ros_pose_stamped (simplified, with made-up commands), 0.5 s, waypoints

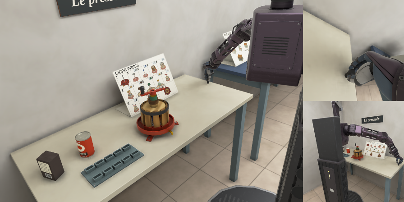R 447 -589 32, 1 1 -100, 63 -78 0, 13, tips 12 26 104, 20 51 105, 5 52 105, -8 34 53, -18 33 48. Base. Camera 8 852 670, 47 -75 -47, -87 -49 -8
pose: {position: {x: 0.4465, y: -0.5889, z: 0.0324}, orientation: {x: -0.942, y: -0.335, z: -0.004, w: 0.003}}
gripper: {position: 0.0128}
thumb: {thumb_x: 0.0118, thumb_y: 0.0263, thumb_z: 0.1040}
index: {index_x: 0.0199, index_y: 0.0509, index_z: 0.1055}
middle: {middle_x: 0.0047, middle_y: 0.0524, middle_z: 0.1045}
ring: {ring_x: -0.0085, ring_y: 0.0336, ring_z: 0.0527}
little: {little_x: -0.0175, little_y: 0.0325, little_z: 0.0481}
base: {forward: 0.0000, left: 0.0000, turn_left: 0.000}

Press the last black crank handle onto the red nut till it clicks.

pose: {position: {x: 0.4490, y: -0.5767, z: 0.0507}, orientation: {x: -0.934, y: -0.357, z: -0.004, w: 0.004}}
gripper: {position: 0.0002}
thumb: {thumb_x: 0.0148, thumb_y: 0.0443, thumb_z: 0.0980}
index: {index_x: 0.0186, index_y: 0.0414, index_z: 0.1025}
middle: {middle_x: 0.0049, middle_y: 0.0449, middle_z: 0.1015}
ring: {ring_x: -0.0084, ring_y: 0.0336, ring_z: 0.0498}
little: {little_x: -0.0173, little_y: 0.0327, little_z: 0.0449}
base: {forward: 0.0001, left: -0.0001, turn_left: 0.000}
